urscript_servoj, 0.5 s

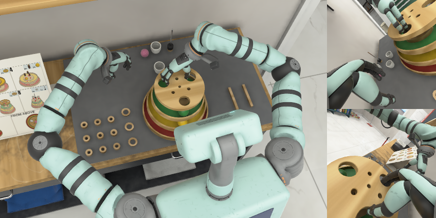R joints 91 56 -48 99 136 -91 9, 508 -64 192, -10 1 -99, 11 99 0, 53, tips 11 7 105, 18 72 105, 4 74 105. L joints 99 58 -62 84 128 -78 2, 612 106 183, 0 0 -100, -39 92 0, 44, tips 12 -11 105, 20 -68 106, 5 -67 105. Torso joints 137. Base. Camera -42 256 1226, 40 -20 -89, -36 -93 5
servoj([1.5878, 0.9701, -0.8374, 1.7257, 2.3744, -1.5861, 0.1542]) # right
rq_move(87) # right
set_thumb([0.011, 0.007, 0.105]) # right
set_index([0.018, 0.072, 0.105]) # right
set_middle([0.004, 0.074, 0.105]) # right
servoj([1.7256, 1.0191, -1.0800, 1.4692, 2.2366, -1.3635, 0.0389]) # left
rq_move(116) # left
set_thumb([0.012, -0.011, 0.105]) # left
set_index([0.020, -0.068, 0.106]) # left
set_middle([0.005, -0.067, 0.105]) # left
set_torso([0.137])
set_base([0.000, 0.000, 0.0000])

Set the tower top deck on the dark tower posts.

servoj([1.5639, 0.9648, -0.8391, 1.7341, 2.3507, -1.5707, 0.1420]) # right
rq_move(135) # right
set_thumb([0.015, 0.042, 0.097]) # right
set_index([0.018, 0.050, 0.102]) # right
set_middle([0.002, 0.059, 0.103]) # right
set_base([0.000, 0.000, -0.0001])
